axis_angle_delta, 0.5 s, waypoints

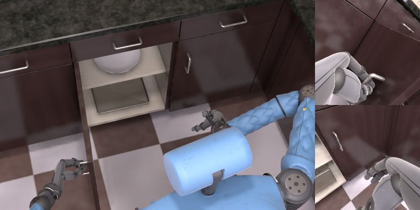R 598 -161 578, 38 49 -79, 54 -81 -24, 63, tips 16 7 124, 27 86 125, 6 87 125, -16 87 121. L 559 300 537, 13 -93 -35, -99 -13 -1, 0, tips 15 -45 121, 24 -50 124, 6 -50 124, -14 -58 120. Camera -203 326 2255, 47 -18 -86, -28 -96 5

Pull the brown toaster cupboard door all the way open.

right position: 0.0 0.0 0.0; gripper: 6.3; thumb: 0.0 0.0 0.0; index: 0.0 0.0 0.0; middle: 0.0 0.0 0.0; ring: 0.0 0.0 0.0
left position: 0.2 1.1 -0.1; rotation: -0.19 0.55 -0.81 0.9; gripper: 0.0; thumb: 0.8 -3.1 -1.9; index: -0.2 2.1 -1.1; middle: 0.0 0.9 -0.5; ring: 0.0 0.4 -0.1
